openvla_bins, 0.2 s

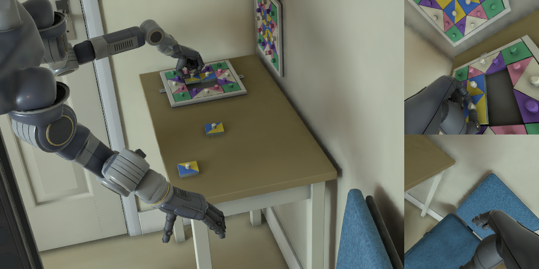R -21 215 1359, 9 84 54, 97 -19 13, 96, tips 15 -12 123, 21 106 124, 4 106 125, -13 107 122, -28 104 102. L -34 -198 2143, 12 82 56, -82 40 -40, 3, tips 17 -33 106, 18 -58 108, 7 -43 69, -10 -41 62, -22 -39 56. Base. Camera 1001, -9 -84 -54

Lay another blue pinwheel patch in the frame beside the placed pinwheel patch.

128 128 128 128 128 128 255 128 128 128 128 128 128 128 128 128 128 128 128 128 128 128 128 130 130 128 128 127 4 128 128 128 128 128 128 128 128 128 128 128 128 128 128 128 128 128 128
